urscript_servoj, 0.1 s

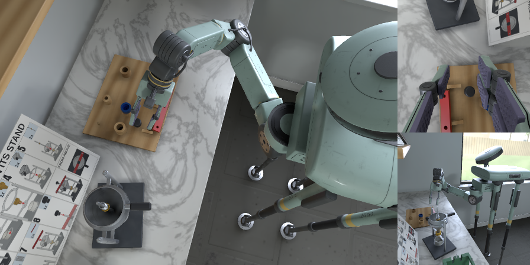R joints 57 90 -47 118 -69 95 -22, 633 78 197, 24 47 -85, 97 -7 24, 38. Torso joints 594. Base. Camera 428 382 1045, 4 -34 -94, -97 -26 5
servoj([0.9934, 1.5760, -0.8208, 2.0585, -1.2123, 1.6569, -0.3805])
rq_move(173)
set_torso([0.594])
set_base([0.000, 0.000, 0.0000])

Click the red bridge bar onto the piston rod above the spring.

servoj([1.1180, 1.4955, -0.8312, 2.1711, -1.2770, 1.6810, -0.4763])
set_base([0.000, 0.000, 0.0001])
